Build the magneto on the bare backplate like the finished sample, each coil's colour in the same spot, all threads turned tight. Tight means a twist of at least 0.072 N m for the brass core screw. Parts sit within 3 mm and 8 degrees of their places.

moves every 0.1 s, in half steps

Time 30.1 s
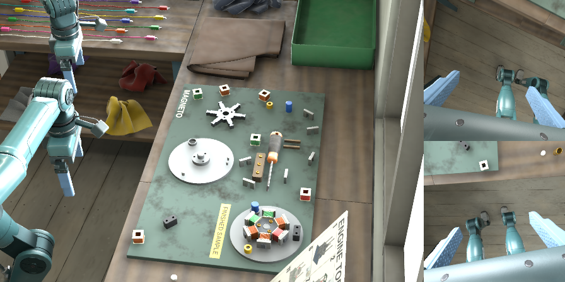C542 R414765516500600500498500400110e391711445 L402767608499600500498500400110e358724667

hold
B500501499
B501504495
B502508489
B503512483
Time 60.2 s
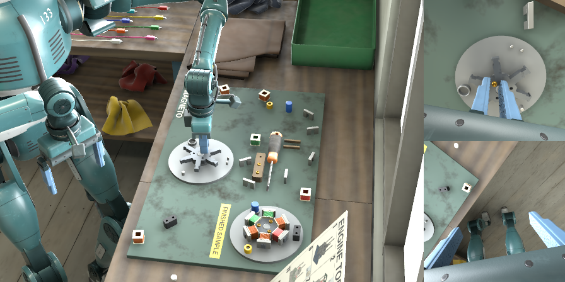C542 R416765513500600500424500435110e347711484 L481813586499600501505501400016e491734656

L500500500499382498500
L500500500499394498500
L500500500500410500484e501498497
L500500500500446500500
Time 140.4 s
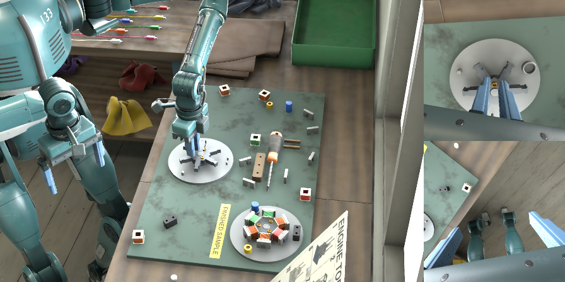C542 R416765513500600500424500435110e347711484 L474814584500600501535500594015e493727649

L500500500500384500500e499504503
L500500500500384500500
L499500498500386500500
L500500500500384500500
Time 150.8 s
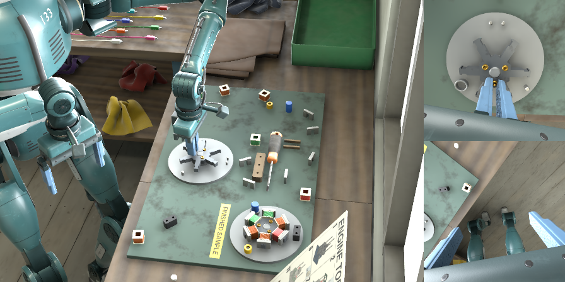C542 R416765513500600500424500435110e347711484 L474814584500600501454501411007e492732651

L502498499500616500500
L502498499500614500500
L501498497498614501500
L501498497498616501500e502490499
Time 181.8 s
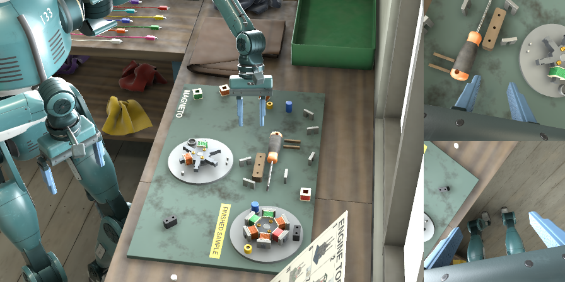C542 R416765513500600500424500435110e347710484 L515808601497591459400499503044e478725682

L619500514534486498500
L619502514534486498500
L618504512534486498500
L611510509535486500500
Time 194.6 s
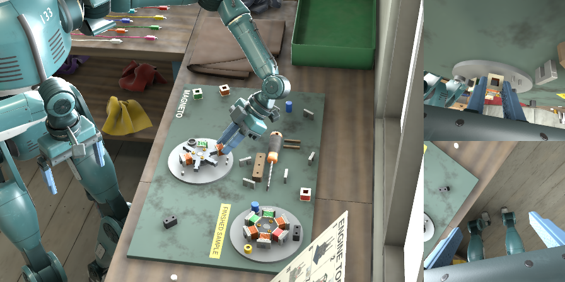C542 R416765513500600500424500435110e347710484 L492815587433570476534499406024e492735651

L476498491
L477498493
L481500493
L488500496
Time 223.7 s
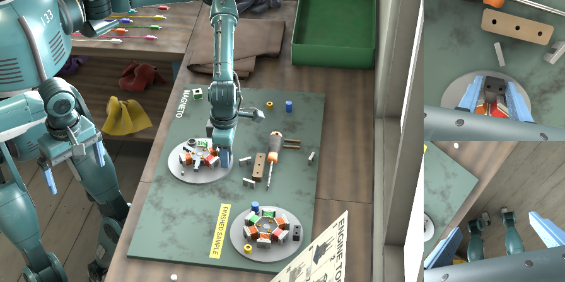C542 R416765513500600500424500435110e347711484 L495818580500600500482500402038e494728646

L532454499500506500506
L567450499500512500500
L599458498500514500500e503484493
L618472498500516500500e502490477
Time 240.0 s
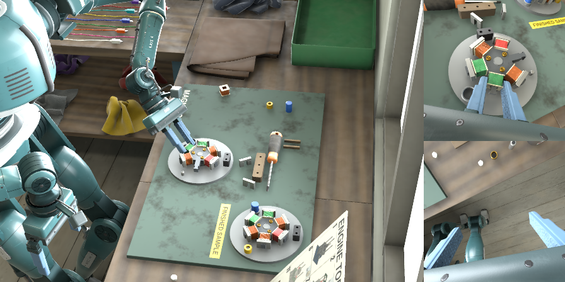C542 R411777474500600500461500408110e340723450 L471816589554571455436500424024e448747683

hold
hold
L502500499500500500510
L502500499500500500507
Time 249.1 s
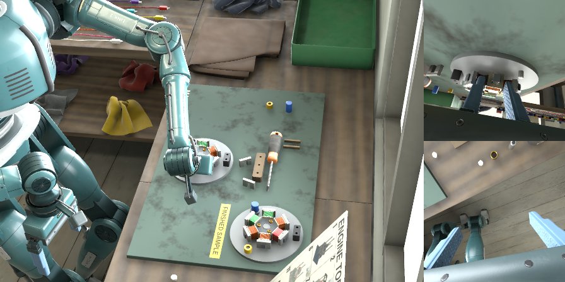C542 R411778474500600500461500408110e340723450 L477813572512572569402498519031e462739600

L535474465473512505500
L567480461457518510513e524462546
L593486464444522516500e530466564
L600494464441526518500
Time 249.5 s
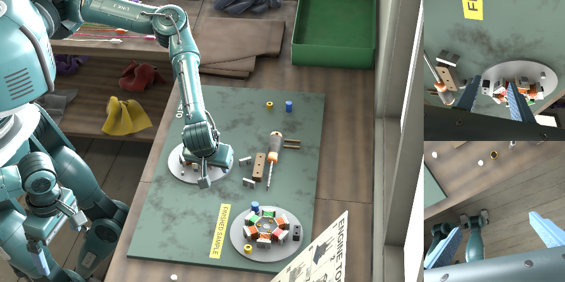C542 R411778474500600500461500408110e340723450 L491810564512591540405498532044e466733607

L599500470442526519500
L589506473447524521500
L568514481457518517500
L542520488469512514500
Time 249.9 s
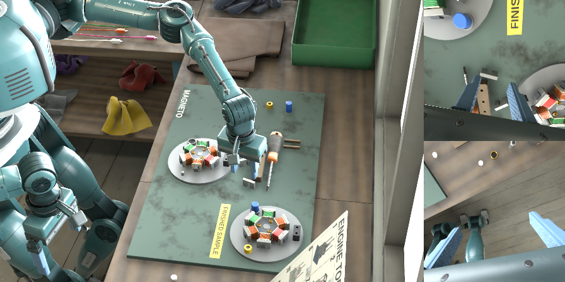C542 R411777474500600500461500408110e340723450 L507811559503600505411500547044e468736618

L520516495484506508500
L505508497492504502500
L499502498
L500500500500500500500
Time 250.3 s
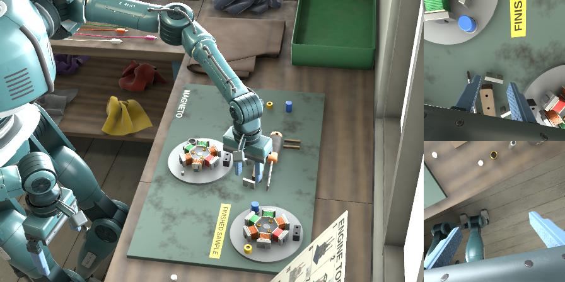C542 R411777474500600500461500408110e340723450 L509813559500600499413500549044e468738619

hold
hold
L500514500500502500500
L500530500499502503500
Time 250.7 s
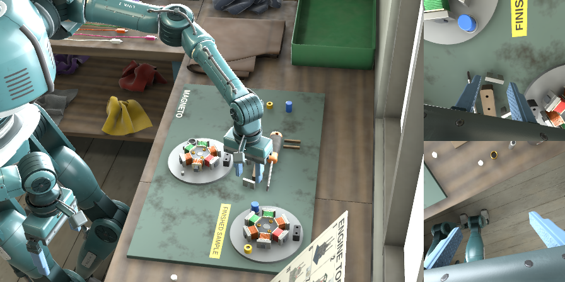C542 R411777474500600500461500408110e340723450 L509814559500600500413500549044e468739618

L497536499499502503500
L497530499
L500516500
hold
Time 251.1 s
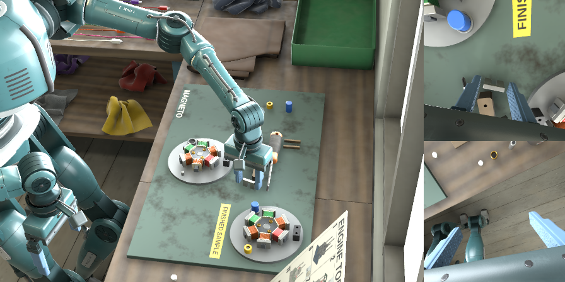C542 R411777474500600500461500408110e340723450 L509819559499600500413499550044e467742616

hold
L500500500500500500460
L500500500500500500460
L500500500500500500461
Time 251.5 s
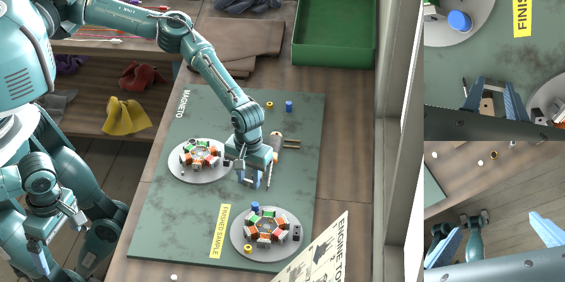C542 R411777474500600500461500408110e340723450 L509819559499600500413499550032e467742616

hold
L498498501
L494486501500498500500
L487470506500494500500e509474525
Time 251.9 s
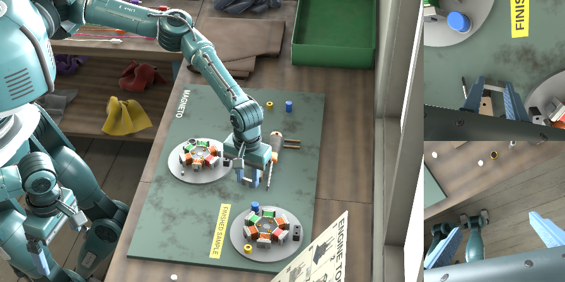C542 R411778474500600500461500408110e340723450 L508818559499600500413499549031e467742617

L462460514500486500500e514462550
L436460523500480500500e516462568
L415464534500476500500e511466580
L404468538500474500500e507468576
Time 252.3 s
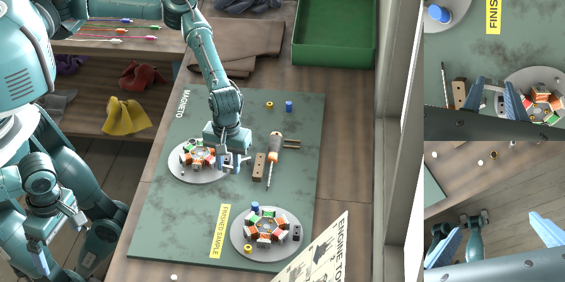C542 R411777474500600500461500408110e340723450 L494810564500600500407500536031e470734630

L403476536500474500500
L410488534501474502500
L433500525501478502500
L454510517501484502500
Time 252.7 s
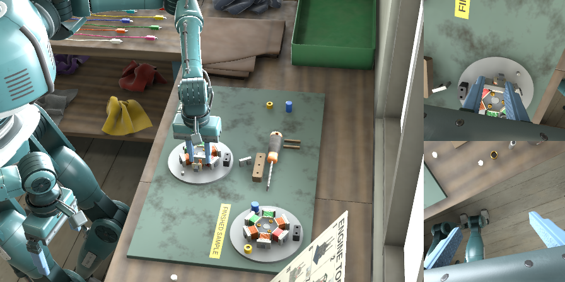C542 R411777474500600500461500408110e340723450 L478808571501600500402501520031e470731641

L477512509
L492506502
hold
L500500500
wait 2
L500502500
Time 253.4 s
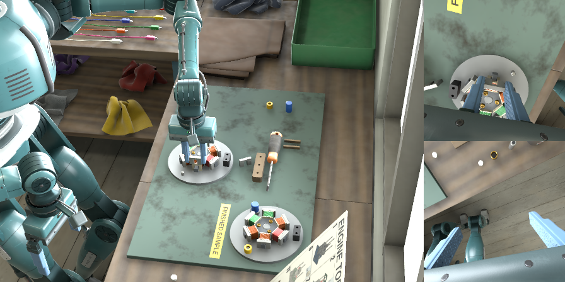C542 R411777474500600500461500408110e340723450 L476809571500600500402500518031e470732642

L500506500
L500506500499502498500
L500506500
L500508500
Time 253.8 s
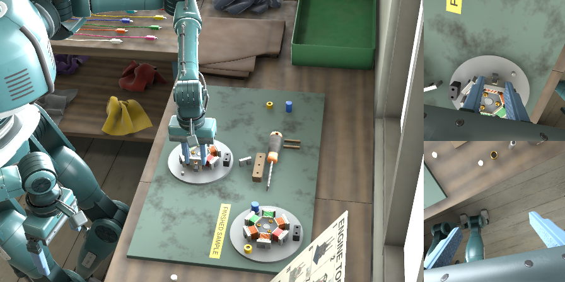C542 R411777474500600500461500408110e340723450 L476810571501600500402501519031e470732642

L500510500
L500508500
L500506500
L500506500
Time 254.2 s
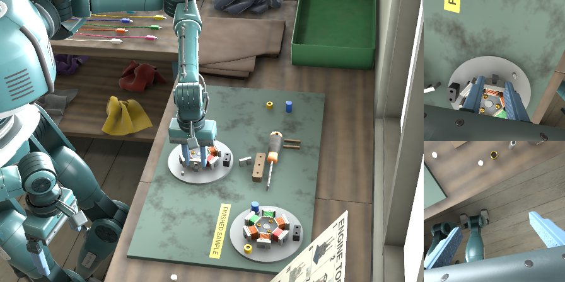C542 R411777474500600500461500408110e340723450 L476812571501600500402501519031e470733642

L499506498
L499510498
L500516500
L500518500
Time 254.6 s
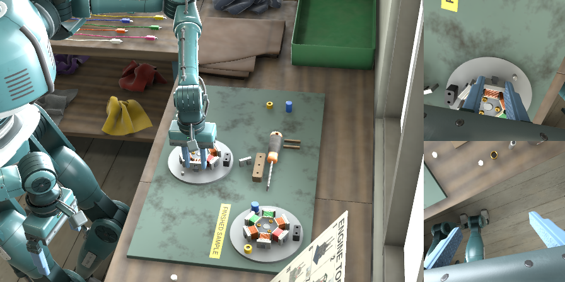C542 R411777474500600500461500408110e340723450 L476814571501600500402501519031e470735642

L500516500
L500510500
hold
L500502500
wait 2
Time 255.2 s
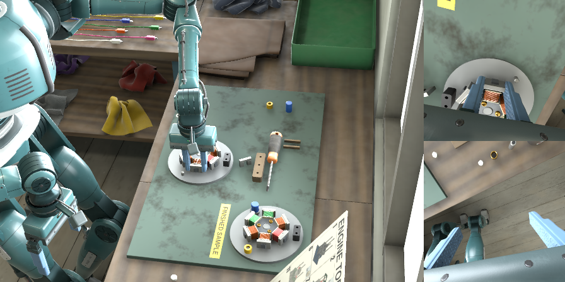C542 R411777474500600500461500408110e340723450 L476816571501600500402501519031e470736641

L500502500500500500510
L500502500500500500507
L500502500
hold
L500490500
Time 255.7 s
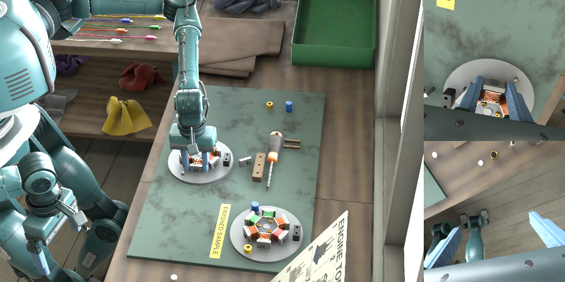C542 R411778474500600500461500408110e340723450 L476817571501600500402501519038e470736641

L500474500
L517462504500490500500e501478506
L547464511501476502500e501476509
L577474518501464502506e500486507
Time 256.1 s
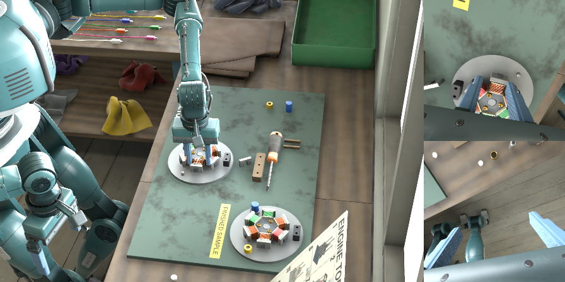C542 R411777474500600500461500408110e340723450 L480810572501600500401501511038e470732643

L594488522500458500500e501494502
L599498524500456500500
L594506522500458500500
L577510518500466500500
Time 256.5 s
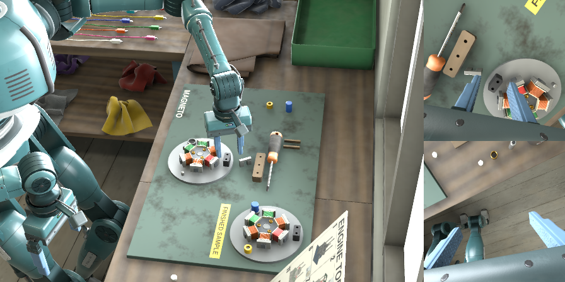C542 R411777474500600500461500408110e340723450 L500809577500600500402500480044e470733642

L553520514502474499500
L532518506501482497500
L513510502
hold
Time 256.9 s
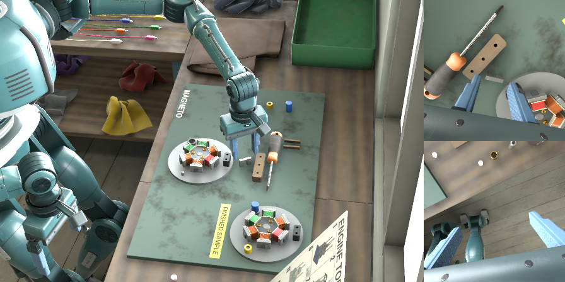C542 R411777474500600500461500408110e340723450 L507812578500600500406500467044e470735639

L500502500500500500500
hold
hold
hold
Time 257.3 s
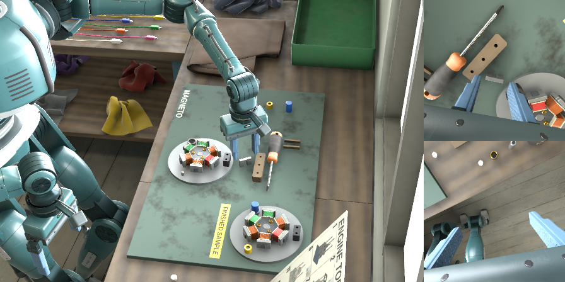C542 R411778474500600500461500408110e340723450 L507812578500600500406500467044e470735639

L499508498
L499518498501502502500
L500522500
L500518500500502500460
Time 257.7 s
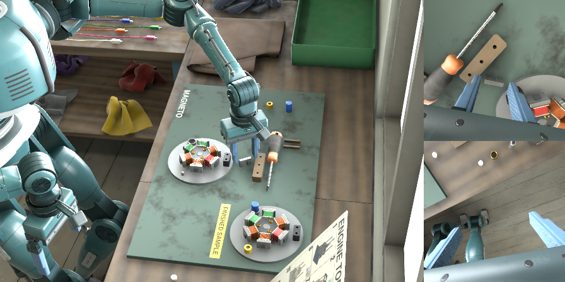C542 R411778474500600500461500408110e340723450 L507816578499600501405500468044e470737638

L498510501500500500460
L498504501500500500460
L500500500500500500464
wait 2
L500496500
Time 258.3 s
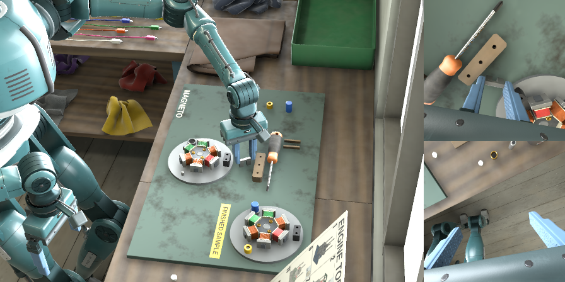C542 R411777474500600500461500408110e340723450 L507817578499600501405500468031e470738638

L500478500
L497456502500496500500
L465444512500484500500e499462540
L429446522500470500500e496458561
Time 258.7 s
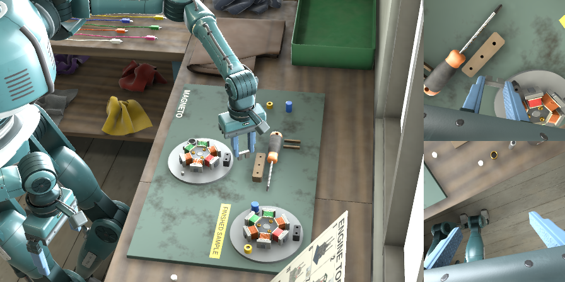C542 R411778474500600500461500408110e340723450 L505809579500600501407500464031e470733642

L399460534498460501500e489468577
L383476539498456501500e483482576
L379490539498456501500e481492568
L388500536499458503500e482496555
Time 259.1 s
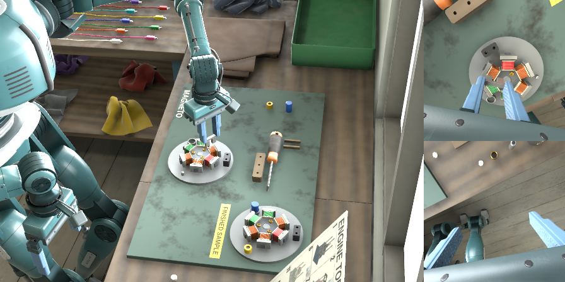C542 R411777474500600500461500408110e340722450 L482803587501600500422501438031e467728657

L414514527501464502500
L441518518501474502500
L469516510501486502500
L490508504
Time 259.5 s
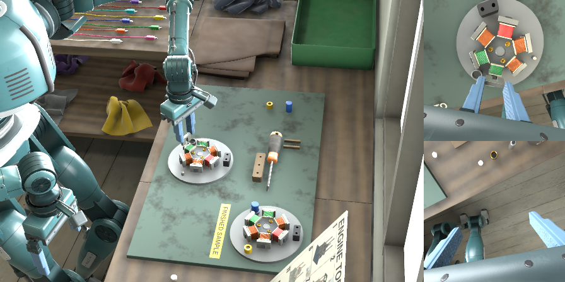C542 R411777474500600500461500408110e340723450 L469806591500600501435501424031e465730662

L500504500
hold
hold
hold
L500502500
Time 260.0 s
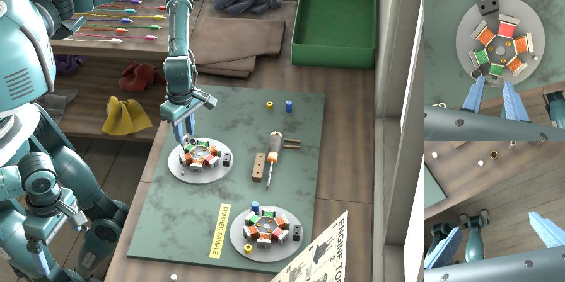C542 R411777474500600500461500408110e340723450 L469806591500600501435500424031e465730662

L498504501
L498504501
L500504500502502499500
L500508500
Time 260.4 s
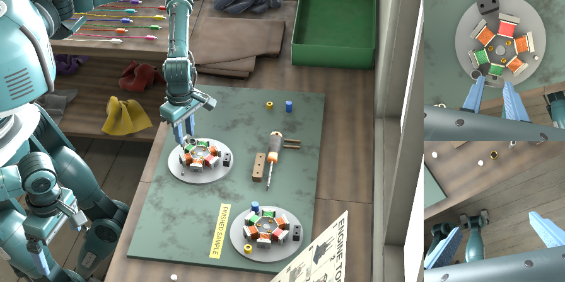C542 R411777474500600500461500408110e340723450 L469807591500600501435501424031e465730662

L500510500
L500508500
L500506500
L500506500
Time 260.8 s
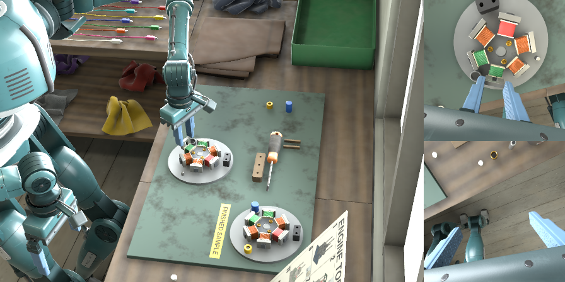C542 R411777474500600500461500408110e340723450 L469809591500600501435501424031e465731661

L502508499
L500512500
L498516501
L498516501
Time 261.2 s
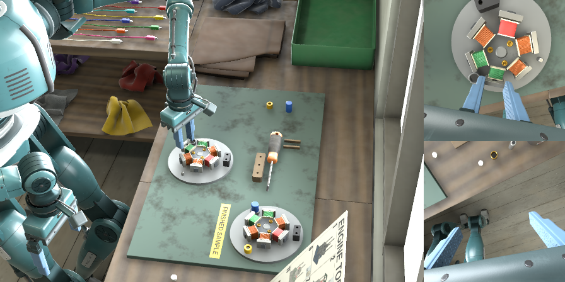C542 R411778474500600500461500408110e340723450 L469812591500600501435501424031e465732661

L500514500
L500510500
L500506500
hold
hold
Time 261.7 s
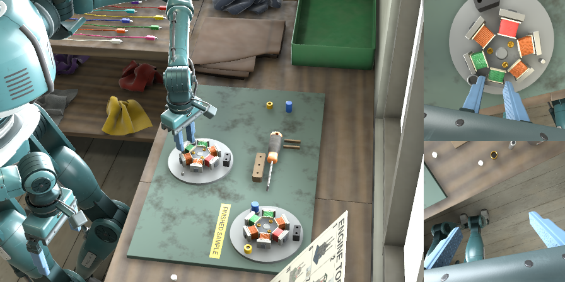C542 R411777474500600500461500408110e340723450 L469814591500600501435501424031e465733661

L500502500501500502510
L500502500500500500507
hold
hold
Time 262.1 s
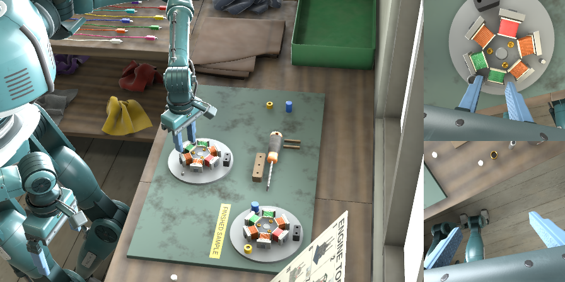C542 R411778474500600500461500408110e340723450 L469814591500600501435501424038e465733661

L504490502
L510474505497498499500
L530462519494496494492
L561462538491494489500
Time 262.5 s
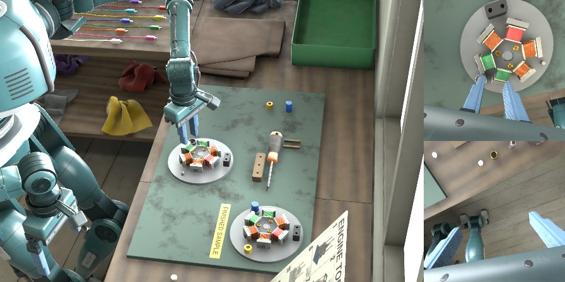C542 R411778474500600500461500408110e340723450 L473808594503600499436501423030e464731664

L586468553490494487500e474476556
L600480563489494486500
L605488567489494486500
L608494569489492486500
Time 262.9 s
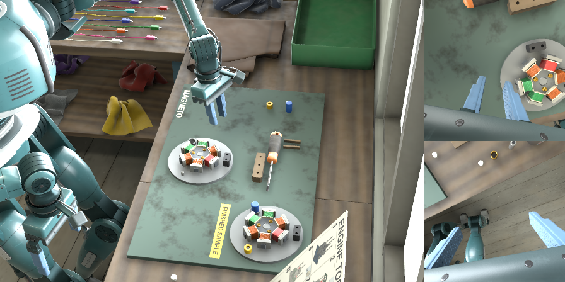C542 R411777474500600500461500408110e340723450 L494804607513599491440500420030e458728676

L607500568489492486500
L607504568491494485500
L606508566491494485500e490500513
L606512566491494485500
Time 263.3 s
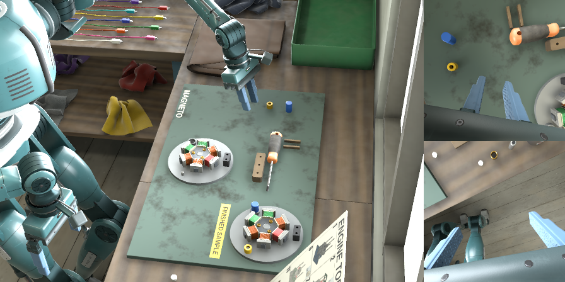C542 R411778474500600500461500408110e340723450 L516806621523596484444500417030e454729681

L604514563490492483500
L598520557491492485500
L584524545492494486500
L562526528495496489500
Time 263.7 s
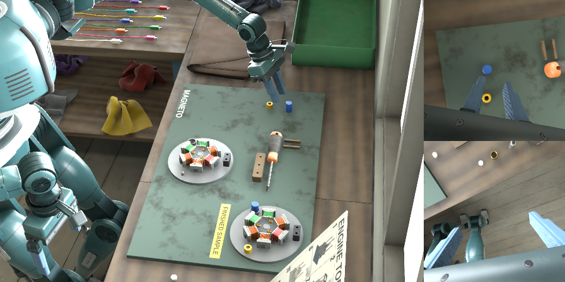C542 R411777474500600500461500408110e340723450 L535810632534592479448500415030e456733679

L536520513498498492500
L517510501
L504504500
hold
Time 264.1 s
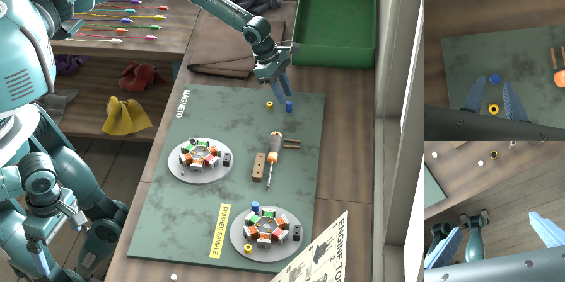C542 R411777474500600500461500408110e340723450 L539812632536591478448500415030e457735676

hold
hold
L505512497498500501500
L509524492
L511530491
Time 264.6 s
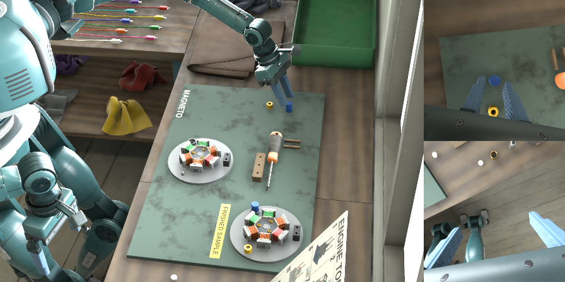C542 R411777474500600500461500408110e340723450 L540814632535591478448499415030e458736675

L509526495500500500470
L505516497
hold
hold
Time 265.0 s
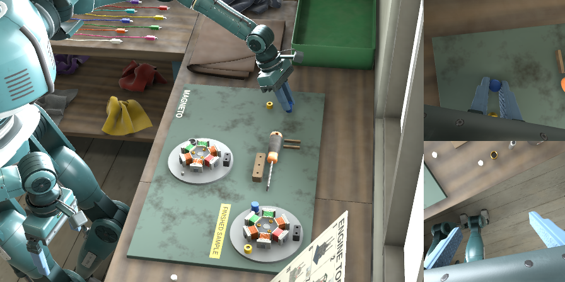C542 R411777474500600500461500408110e340723450 L541818631535591477448499415017e459739672

L499496498
L490482495500504500500
L477466489500510500500e489476523
L446460472500518500500e477468540
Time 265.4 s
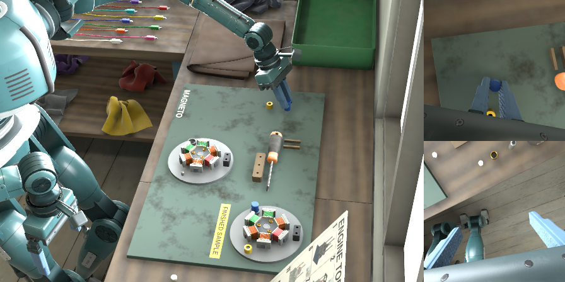C542 R411777474500600500461500408110e340723450 L539814630535591476445499416016e458736675

L413466457500526500500e469472549
Re498494501 L389474446500530500500e463476551
L380480442498532501500
L376486440498534501500
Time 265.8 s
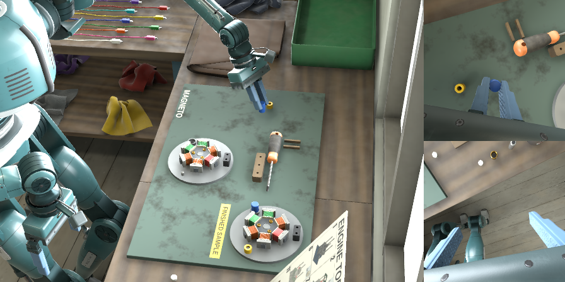C542 R411777474500600500461500408110e340722450 L518808620530590470430500429016e451731684

L375492441501534502500
L375496441501532502500
L375500441498532501500
L380508442498532501500
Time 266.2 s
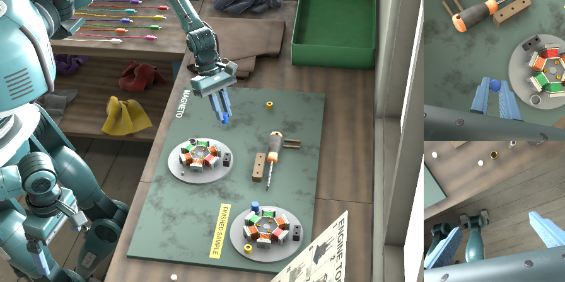C542 R411778474500600500461500408110e340722450 L492807608522591464415500447016e446731689

L390512448500532500500e504504495
L414520459500526500500e510506489
L444522474498520501500
L471518487
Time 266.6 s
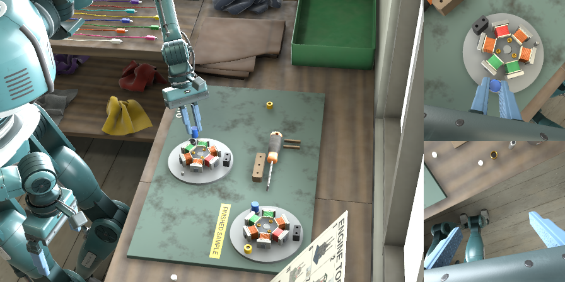C542 R411778474500600500461500408110e340722450 L474811599516591460407500464016e448732688

L491508496500504500500
hold
L500502500
hold
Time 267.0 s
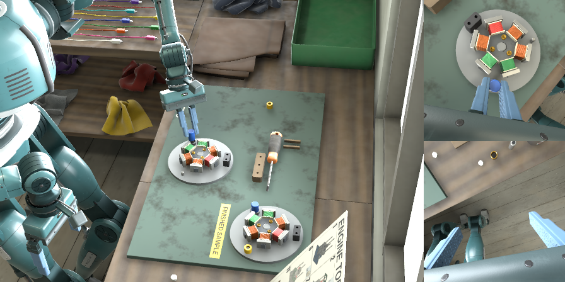C542 R411777474500600500461500408110e340722450 L473812599515591460406500466016e448733687

hold
L500504500501500502500
L499508503
L499508503
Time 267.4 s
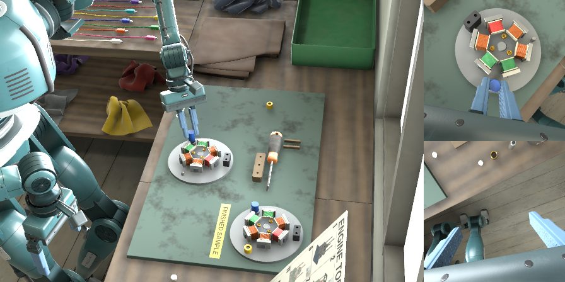C542 R411778474500600500461500408110e340722450 L472813599514591461406500466016e448733687

L501506502
L500506500
L500508500
L500510500
